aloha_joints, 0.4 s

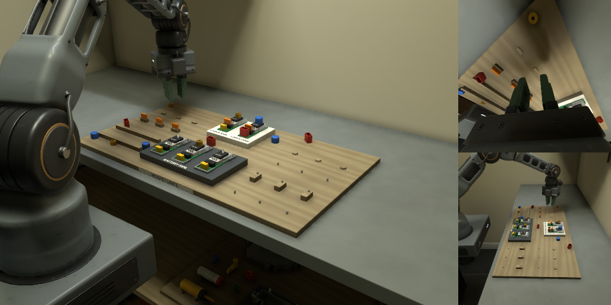R joints -22 41 75 0 64 -40, 571 201 80, -1 0 -100, 88 -48 0, 22. Torso joints 462. Base. Camera -215 -549 426, 72 54 -43, 59 -81 -2
[-0.376, 0.722, 1.317, -0.002, 1.109, -0.697, 0.24, 0.462, 0.000, 0.000, 0.000]

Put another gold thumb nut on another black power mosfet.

[-0.444, 1.030, 0.832, 0.002, 1.279, -0.805, 0.24, 0.462, 0.000, 0.000, 0.000]
